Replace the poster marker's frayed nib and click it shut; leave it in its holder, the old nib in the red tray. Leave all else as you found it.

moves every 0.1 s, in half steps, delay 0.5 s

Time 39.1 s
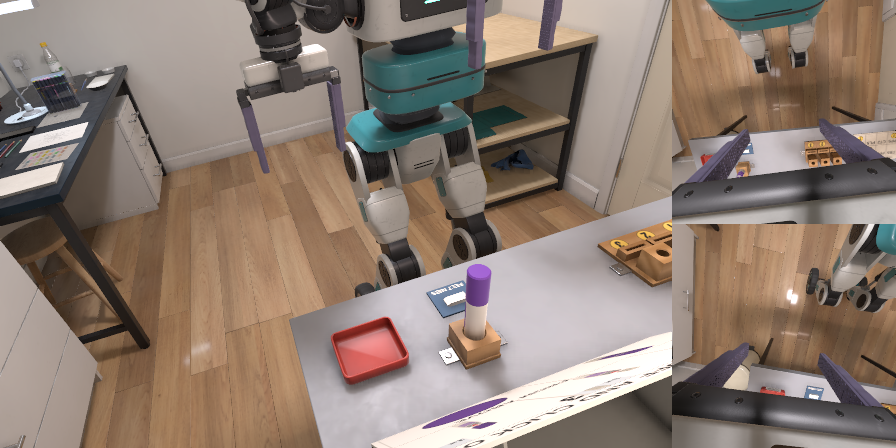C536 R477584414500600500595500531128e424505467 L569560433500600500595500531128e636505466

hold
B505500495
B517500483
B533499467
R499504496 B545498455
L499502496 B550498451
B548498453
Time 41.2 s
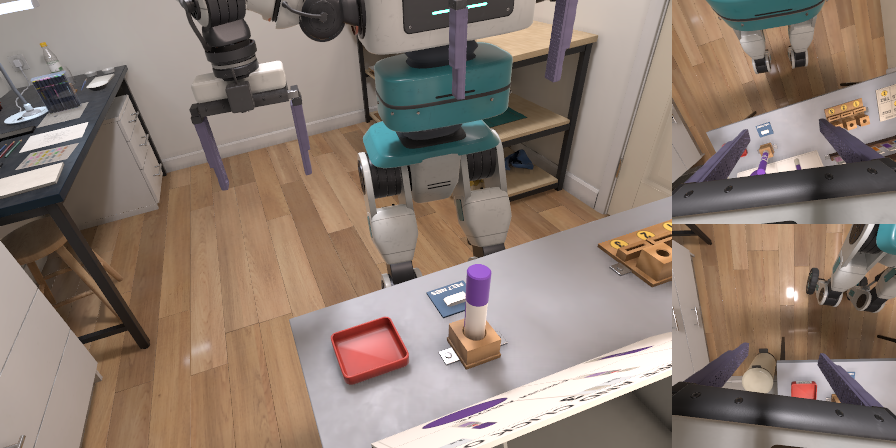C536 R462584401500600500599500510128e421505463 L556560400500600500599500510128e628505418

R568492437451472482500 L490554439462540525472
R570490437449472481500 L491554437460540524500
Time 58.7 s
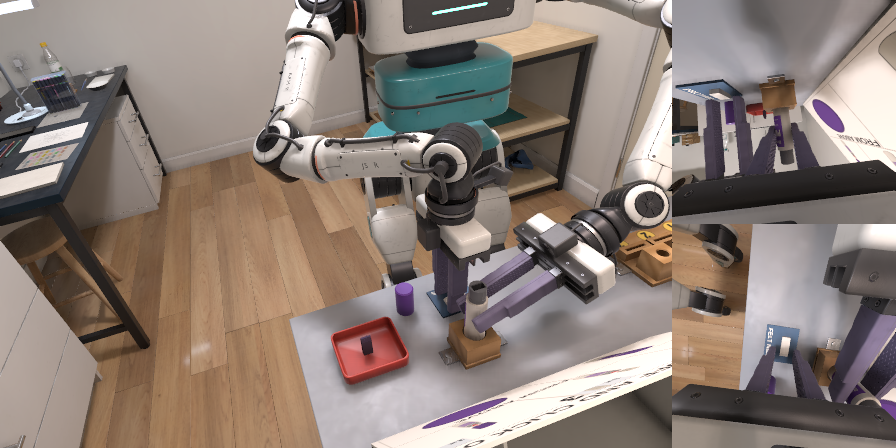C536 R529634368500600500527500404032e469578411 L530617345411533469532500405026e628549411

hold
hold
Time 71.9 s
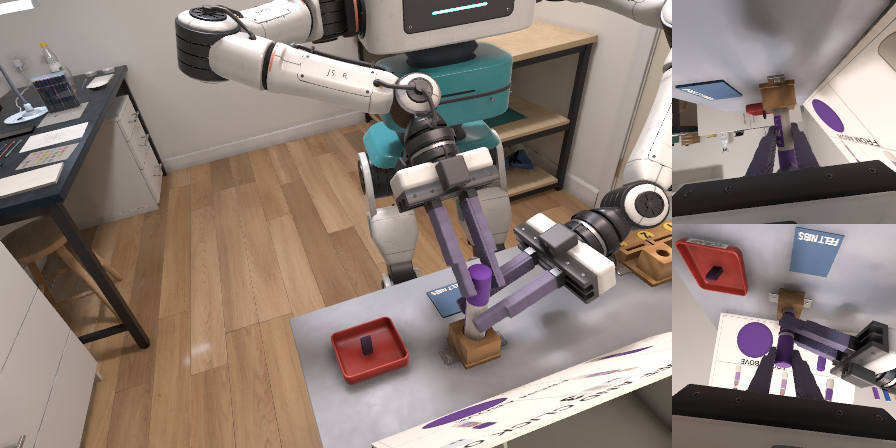C536 R534603343519570431596500527029e453531407 L530617345411533469532500405026e628549411

R500502500
L500502500500500500500
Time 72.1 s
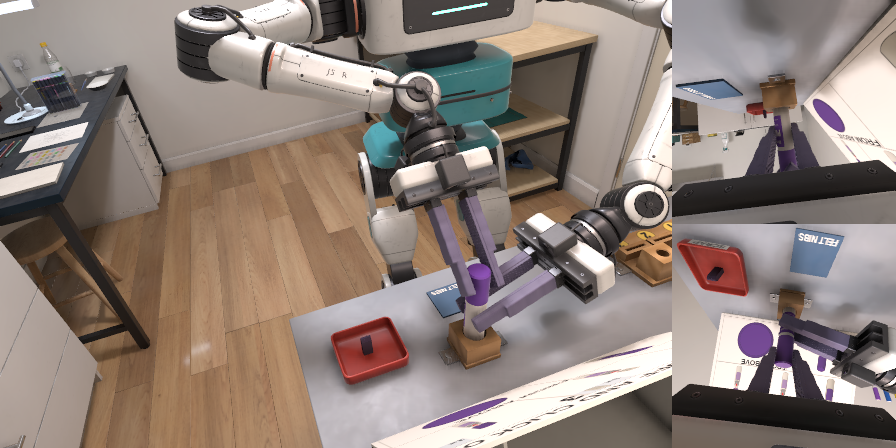C536 R534603343519570432596500527029e453531407 L530616345410533470532500405026e628549411

L500500500
R499494506 L510498502
R495486515 L521492506
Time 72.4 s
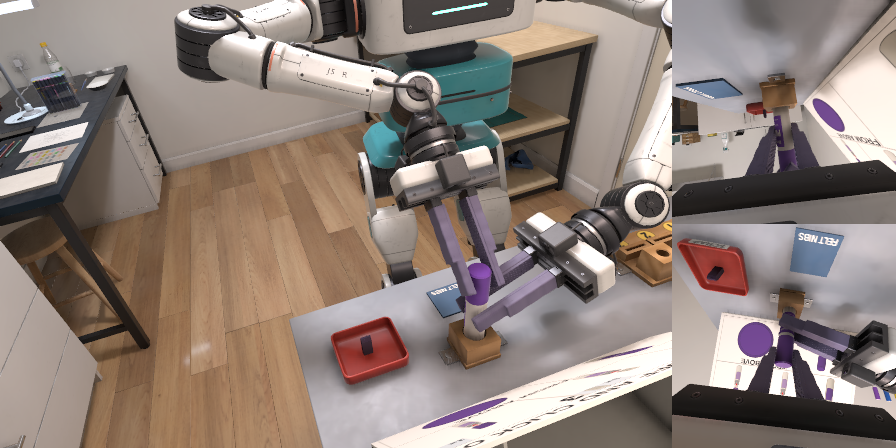C536 R534603343519570431596500527029e453531407 L530616345410532470532500405026e629549411

R492472527 L536482512
R490456539500500500520e480472516 L549472518500500500519
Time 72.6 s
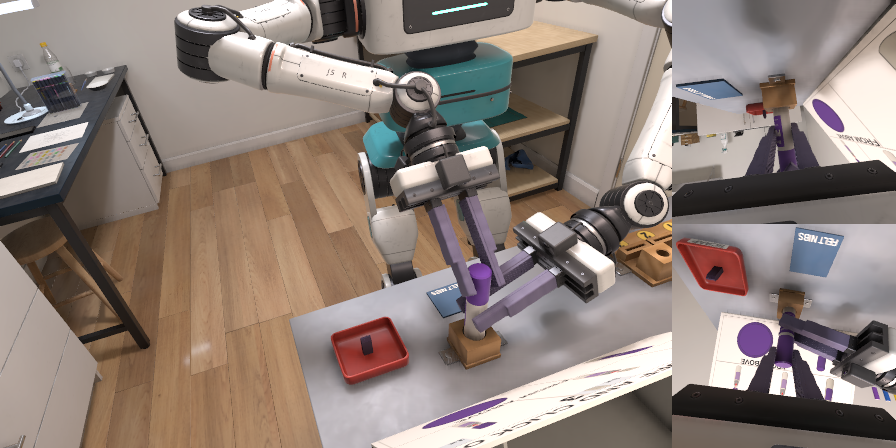C536 R534603343519570431596500527032e452531407 L530617345411533469533500406026e629549412

R486444546e475464521 L559460520
R486438548e475464523 L561452521
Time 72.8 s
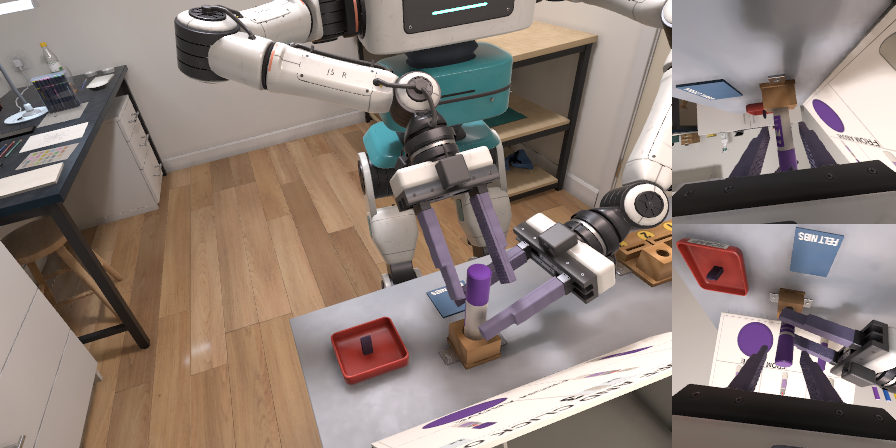C536 R534603343519570431596500527060e453531407 L530617345411533469533500405061e629549412

R486436548502500500500 L559446520
R487438544 L555446520
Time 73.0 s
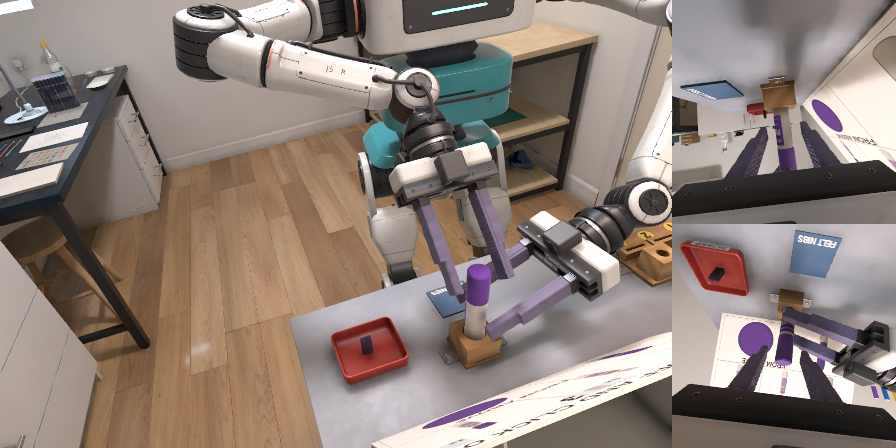C536 R534601345519570431596500527060e452531407 L533616345411533469533500406060e631548412

R491454533 L542458515
R494474519 L525474509
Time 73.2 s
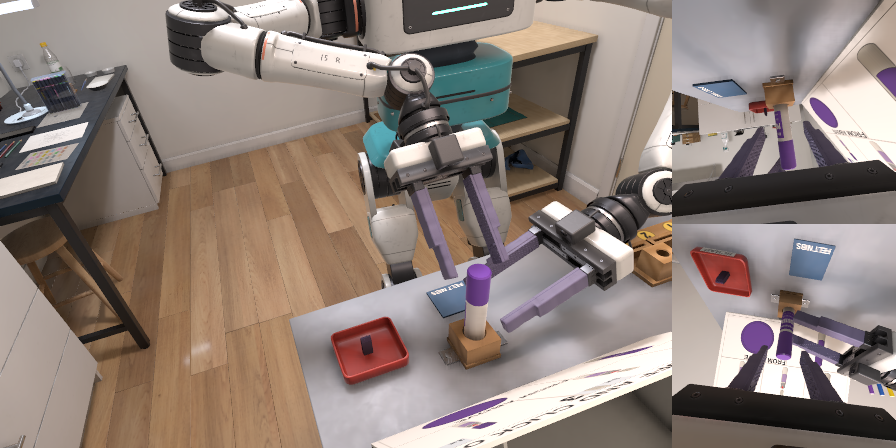C536 R533597349519570431596500527060e449528409 L538613347411533469533500406080e637545413

R496488507 L511488504
hold
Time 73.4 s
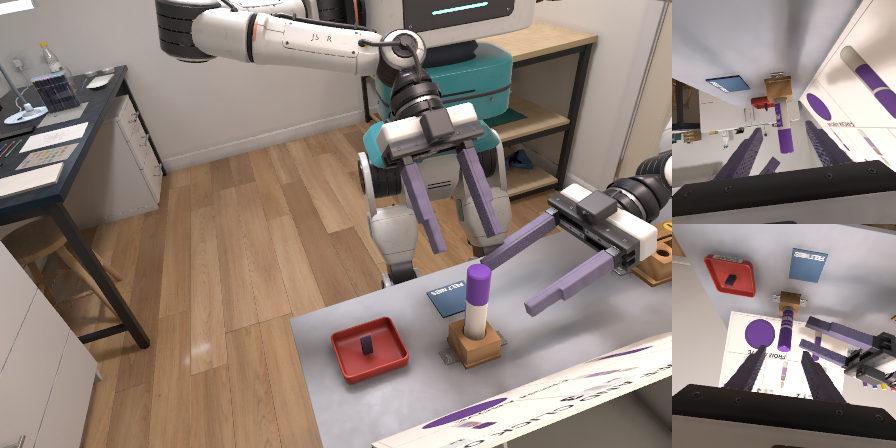C536 R531589354519570431596500527077e446524412 L545607350411533468533500406079e644539416

hold
hold
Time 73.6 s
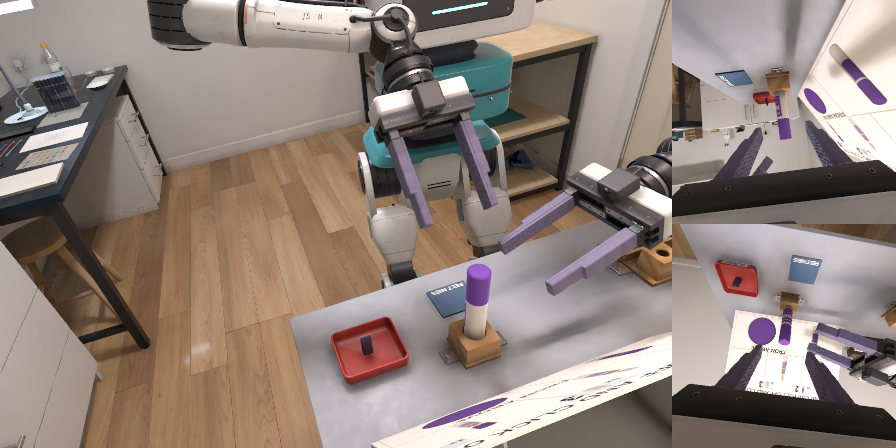C536 R530582359519570432596500527080e444520415 L551601352411533468533500406079e650533419

hold
hold
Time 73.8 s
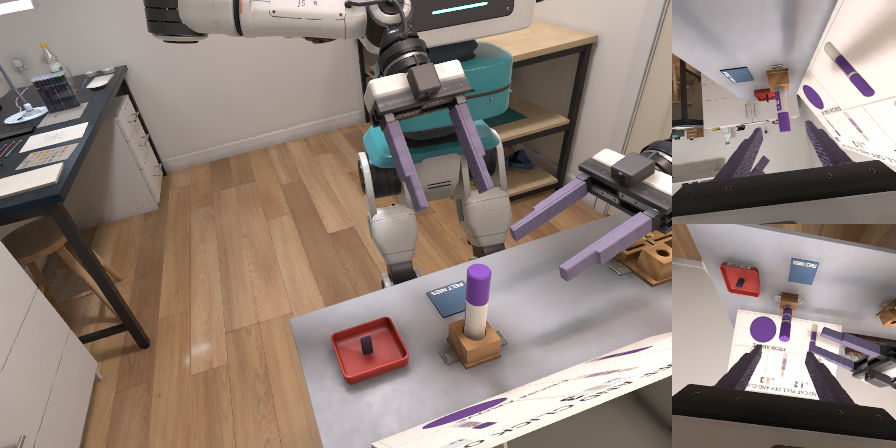C536 R529579362519571432596500527080e443519416 L554598353411533469533500406079e652530421

hold
hold
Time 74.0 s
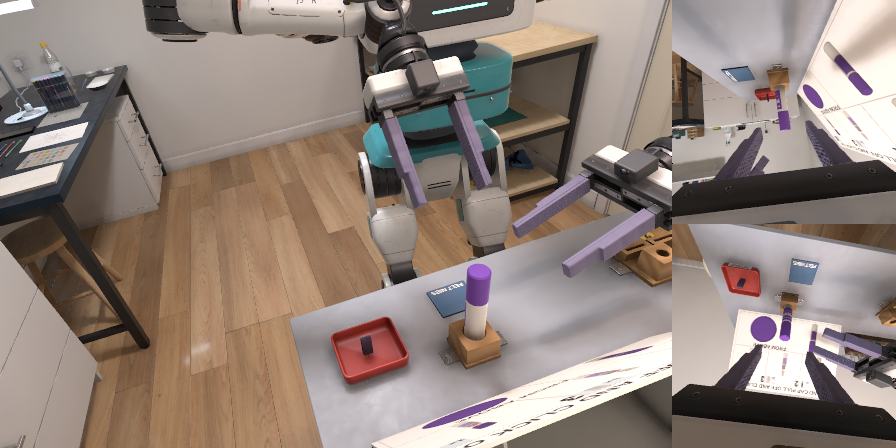C536 R529579362519571432596500527080e442519416 L555598353411533469533500406079e652530421

hold
hold
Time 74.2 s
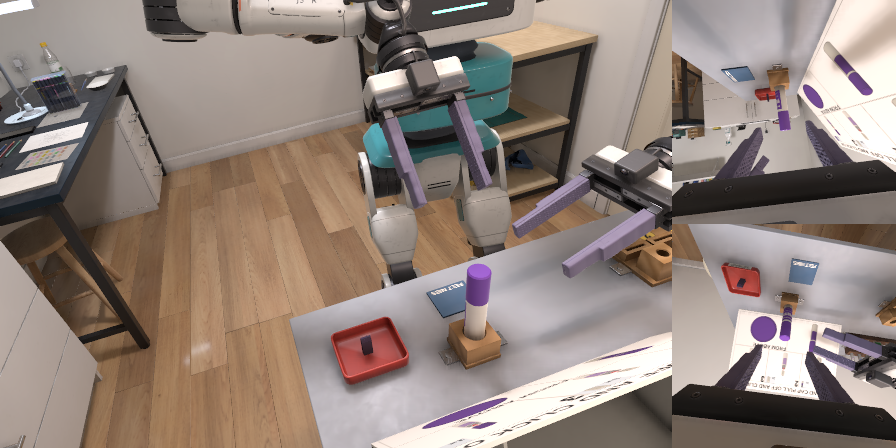C536 R529579362519571432596500527080e442519416 L555598353411533469533500406079e652530421

hold
hold
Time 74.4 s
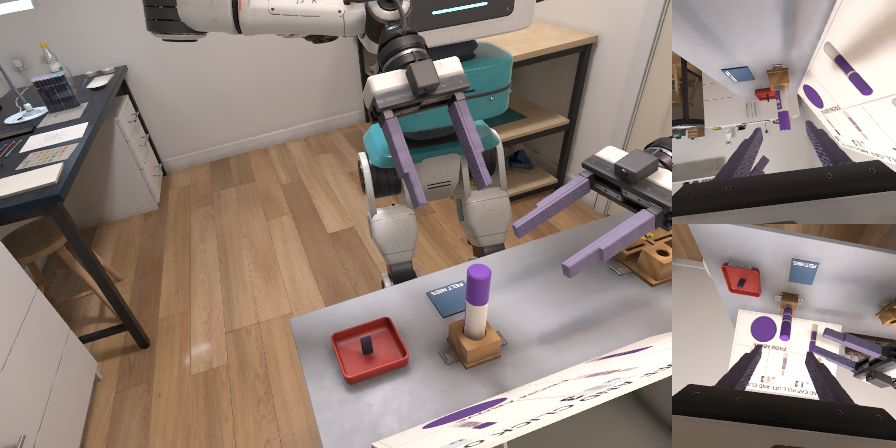C536 R529579362519571432596500527080e442519416 L555598353411533469533500406079e652530421

hold
hold
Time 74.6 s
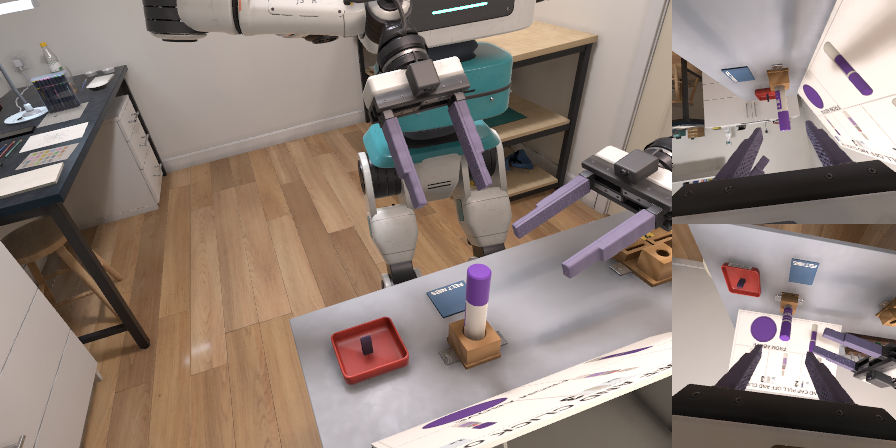C536 R529579362519571432596500527080e442519416 L555598353411533469533500406079e652530421

done
